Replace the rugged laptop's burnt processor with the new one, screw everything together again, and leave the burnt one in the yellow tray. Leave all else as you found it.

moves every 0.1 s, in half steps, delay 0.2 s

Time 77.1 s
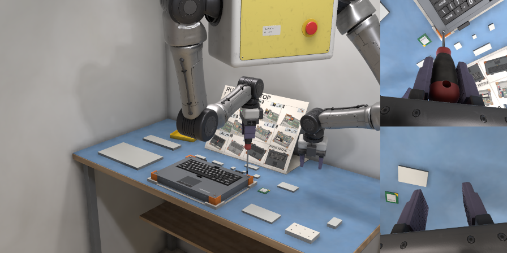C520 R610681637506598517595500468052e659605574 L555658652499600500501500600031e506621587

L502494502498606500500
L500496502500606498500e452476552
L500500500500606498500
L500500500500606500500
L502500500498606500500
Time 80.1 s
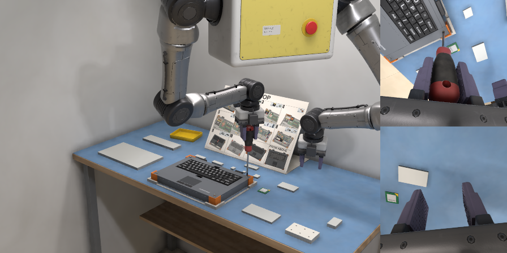C520 R610681637506598517595500468052e659605574 L555661652500600500595500530031e490615603

L500504498500390500500
L500504498500392500500
L500504498500398500500e549510456
L498504498500434500500
L498504498
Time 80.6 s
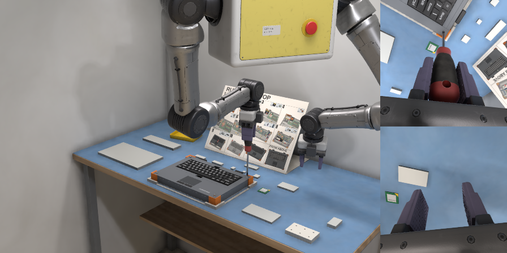C520 R610681637506598517595500468052e659605574 L555661652499600500527500596031e503620590

hold
L500504498500498500500
hold
hold
L500492498500508500500
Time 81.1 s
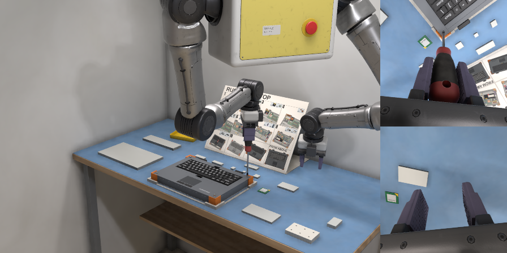C520 R610681637506598517595500468052e659605574 L555661652500600500498500600031e507621587

L498482500500522500500
L487480512498558500500
L477488523498594500500
L462494535500610500500e422476568
L453498542500614498500e416468573
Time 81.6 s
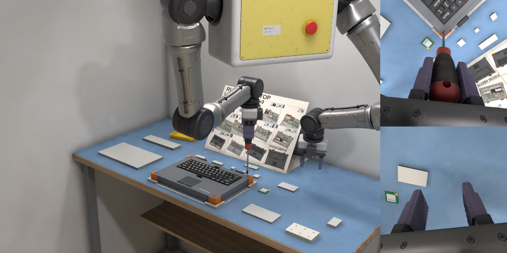C520 R610681637506598517595500468052e659605574 L554658653500600500519500598031e503620590

L443500549498614498500e420460572
L438500556498614500500e426454567
L435498560500614500500e429448565
L429498563500614500500e433444560
L425498563500614500500e438442558
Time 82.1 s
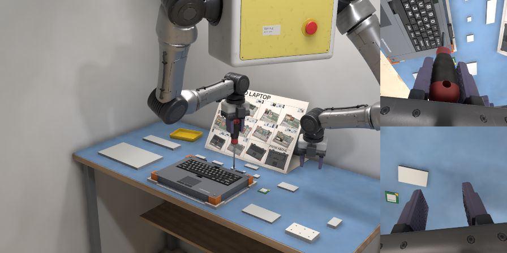C520 R610681637506598517595500468052e659605574 L542657664500600500594500533031e483611608

L425500563498614500500
L427500563498614500500
L429498563500616498500
L431498559500616498500
L434498554500614500500
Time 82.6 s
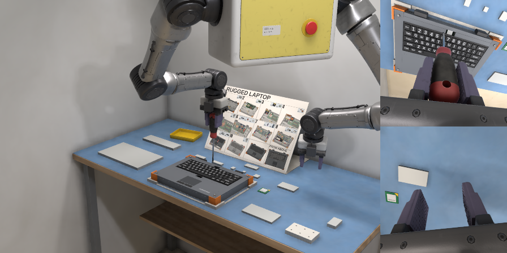C520 R610681637506598517595500468052e659605574 L522658681500600499576500435031e468596622

L441498549500616500500
L449500544500616500500
L458506535500616500500
L469510526500608500500
L484508514500568500500
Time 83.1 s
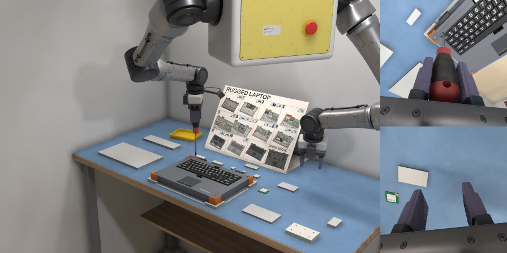C520 R610681637506598517595500468052e659605574 L506658695500600499480499402031e463584631

L495504507
hold
hold
hold
L500508500
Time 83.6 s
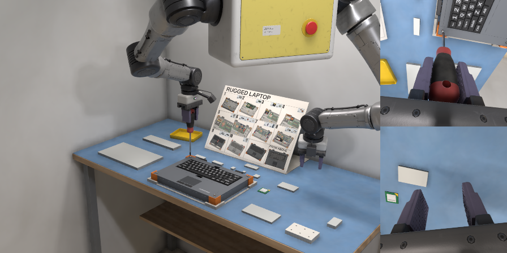C520 R610681637506598517595500468052e659605574 L501659699500600500434500425031e464582633

L500516500
L500514500502492500500
L500510500502476500500e504502500
L500510500502440500500e504506498
L500510502502406500500
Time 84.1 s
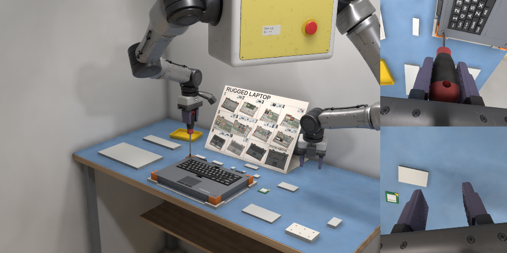C520 R610681637506598517595500468052e659605574 L501661699500600499438499422031e465583633

L500506498502388502500
L498506498502386500500
L498506498500386500500
L498506500500386500500
L500506498500386500500e509514491
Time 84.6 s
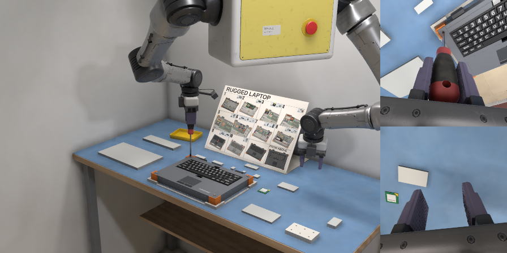C520 R610681637506598517595500468052e659605574 L502661699500600500521500402031e466586631

L498506498500386500500
L498506498500386500500
L500506498500384500500
L500506498500386500500
L498506498500386500500
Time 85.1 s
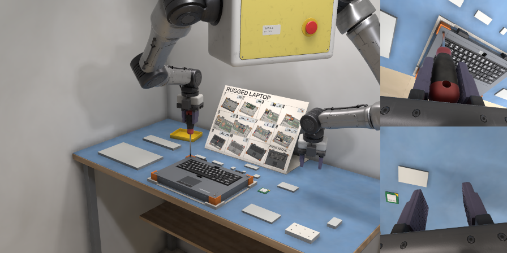C520 R610681638506598517595500468052e659605574 L502661700500600500595500469031e469590629

L498506498500386500500e511518489
L500506496500384500500
L500506496500386500500
L500506496500386500500
L500506498500386500500e519516488
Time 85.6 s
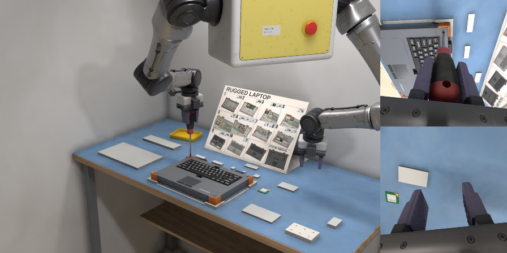C520 R610681638506598517595500468052e659605574 L501661700500600500574500567031e472595626

L500506498500386498500
L500506496502386500500
L502506496502386500500
L500506498502386500500e523516487
L500506498500386498500
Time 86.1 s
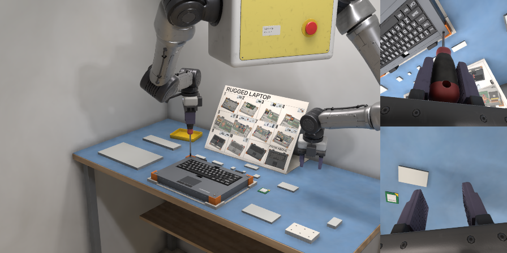C520 R610681637506598517595500468052e659605574 L501661699499600500480500598031e478600623

L500504498502386498500
L502504498502394500500e550522484
L502504500500432500500
L500504500500472500500
hold
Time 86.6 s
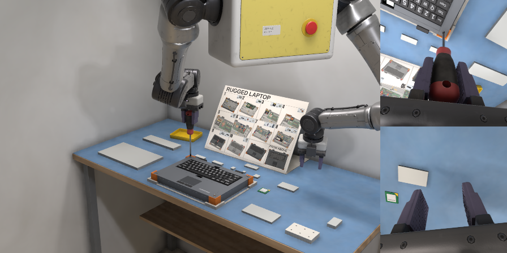C520 R610681637506598517595500468052e659605574 L501661699499600500407499538031e486604619

hold
L500494498500508500500e505504495
L500486498500524500500e507506493
L498484500500560500500e496500498
L498490502500594500500e476492505
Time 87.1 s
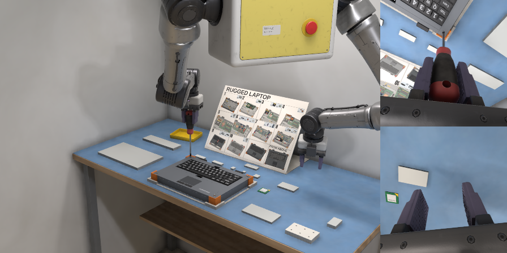C520 R610681637506598517595500468052e659605574 L501660699500600500407500537031e489605619

L498494504500614500500
L498494502500620498500
L500494502500622498500
L500494502500622500500
L500496502500622500500e465480514
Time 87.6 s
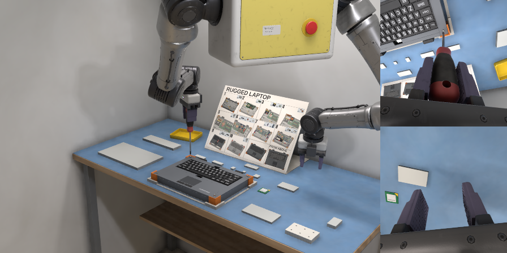C520 R610681637506598517595500468052e659605574 L501658699500600500473500596031e484603620

L500498500498620500500
L500500500498620500500
L502500502500622500500
L502500500500622500500
L500498500498622500500e474476515
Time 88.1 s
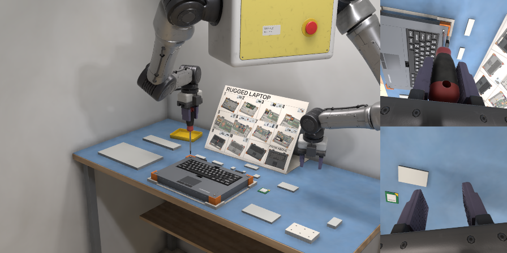C520 R610681637506598517595500468052e659605574 L501658699500600500575500566031e475598623

L500498500498622500500
L500498502500622498500
L502500498500622498500
L502500498500622500500
L500498500500622500500
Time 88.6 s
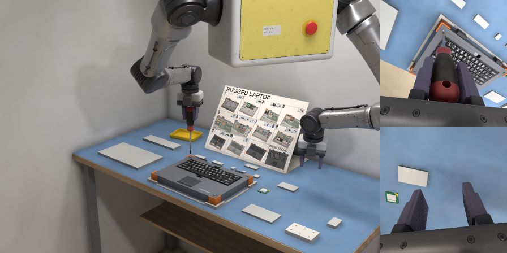C520 R610681637506598517595500468052e659605574 L502658699500600500592500460031e470593626

L500498500500622500500e486474516
L498500498498620500500
L498500498500622500500
L500500498500622500500
L500498500500622500500
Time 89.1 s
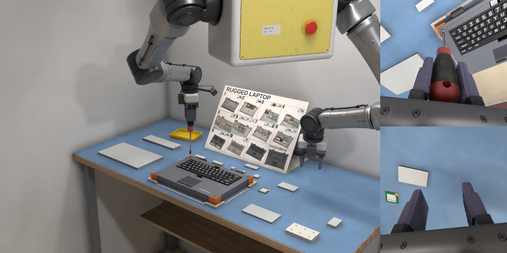C520 R610681637506598517595500468052e659605574 L502658699500600500504500400031e466587630

L500498502500622500500
L498498500500620500500
L498502500500622500500
L498506500500622500500e494474517
L498506502500622500500
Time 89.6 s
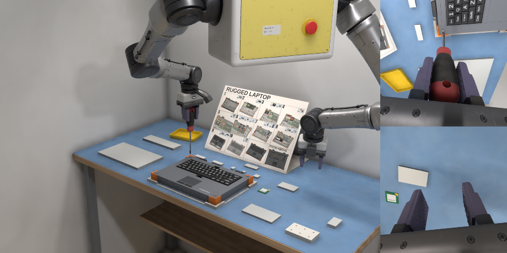C520 R610681637506598517595500468052e659605574 L501658699500600500412500453031e464583632

L498504502498616500500
L500504500498576500500
L500502500500530500500
hold
L500498500
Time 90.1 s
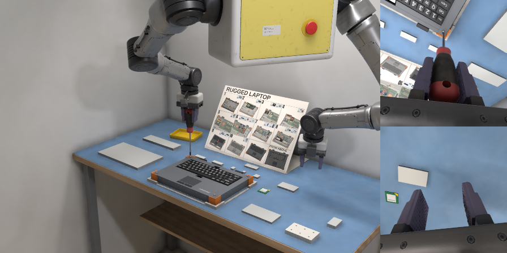C520 R610681637506598517595500468052e659605574 L501659699500600500409500540031e463578635

hold
L500506500
L500514500
L500514500500492500500
L500508500500478500500
L500504500500440500500e502504500
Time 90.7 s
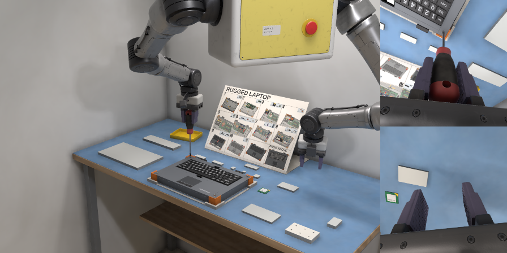C520 R610681637506598517595500468052e659605574 L501661699500600500409500540031e464579635

L502504500502402500500
L502504500502382502500
L500504500502378500500
L500504500502378500500
L500504500502378500500
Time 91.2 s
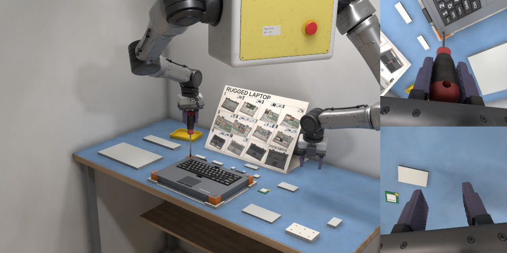C520 R610681637506598517595500468052e659605574 L502661699499600500405499468031e465581634

L500504500502376500500e505514491
L498504500502376500500
L498504500500376500500
L498504500500378500500
L498504500500378500500
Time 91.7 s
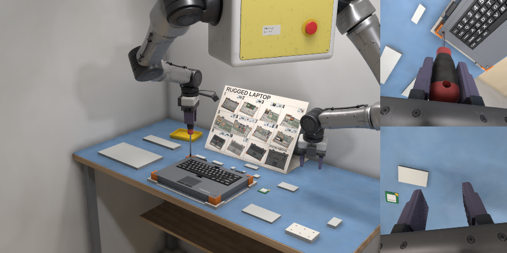C520 R610681637506598517595500468052e659605574 L502661699500600500488500401031e466585632

L500504498500378500500
L500504498500376502500e509516489
L500504498500376500500
L498504498500378500500
L498504498500378500500
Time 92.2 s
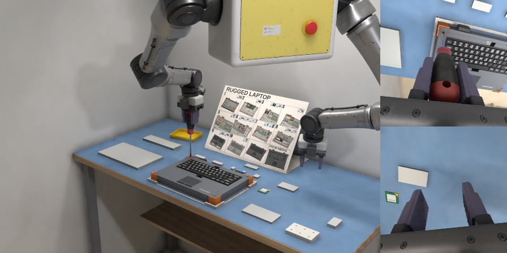C520 R610681637506598517595500468052e659605574 L502661699500600500584500446031e469590629

L498504498500378500500
L498504498500376500500
L500504498500376500500e517516488
L500504498500378500500
L498504498500378498500
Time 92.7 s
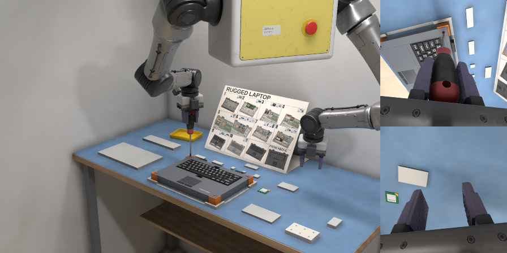C520 R610681637506598517595500468052e659605574 L501661700499600500585500553031e473595625

L500504498500376500500
L500504498502376500500
L500504496502376500500e522518485
L500504498502378500500
L500504498500378500500
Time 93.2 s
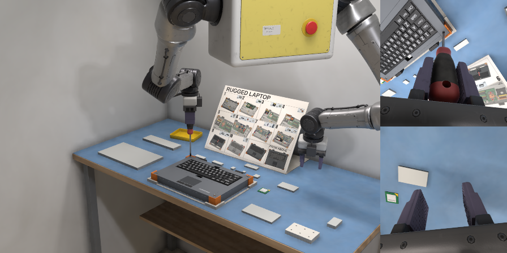C520 R610681637506598517595500468052e659605574 L501661699499600500490500599031e479600622

L502504498500376500500
L500502498502382500500e550522484
L500504498502422500500
L500504498500468500500
hold
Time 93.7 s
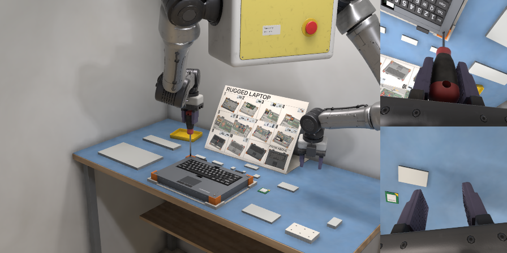C520 R610681637506598517595500468052e659605574 L501661699499600500408500539031e489604619

hold
L500494498500508500500e507504495
L500486498500522500500e509506495
L498484500500558500500e496500498
L498490502500594500500
